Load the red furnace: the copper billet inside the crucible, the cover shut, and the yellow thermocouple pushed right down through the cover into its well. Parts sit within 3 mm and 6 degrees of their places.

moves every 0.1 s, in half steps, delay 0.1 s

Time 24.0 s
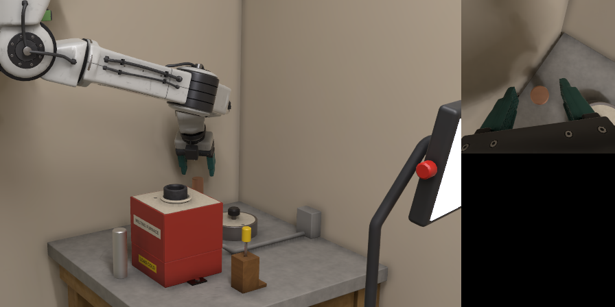C514 R483643752509587548598500482057e482568645

hold
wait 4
R498500499500500500460
R498500499500500500460
R500498500500500500460
hold
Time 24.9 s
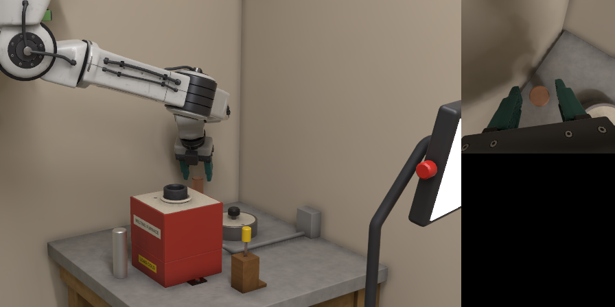C514 R483645752509587548598500482050e482568645

R500498500500500500460
R500500500500500500463
hold
hold
R500488500
R499466497
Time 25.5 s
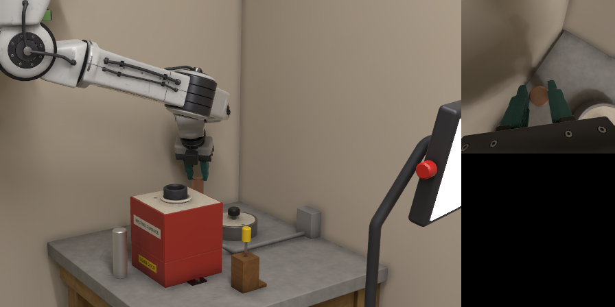C514 R483645752509587548598500482031e482568645

R499440494
R499420487503502499500
R498412477503504499500
R498412466500506500500
R496416455500506500500
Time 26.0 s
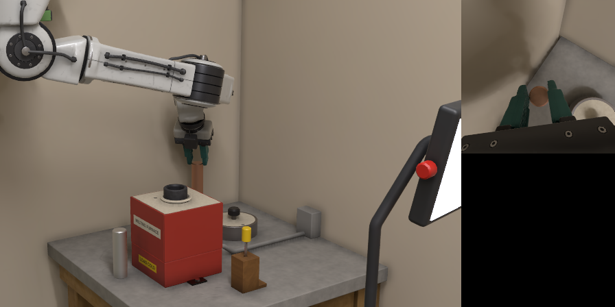C514 R483629748510587548598500480031e488557639

R493420444500506500500
R492422431500506500500
R491426421500508500500
R492430412500510500500
R490432404500510500500
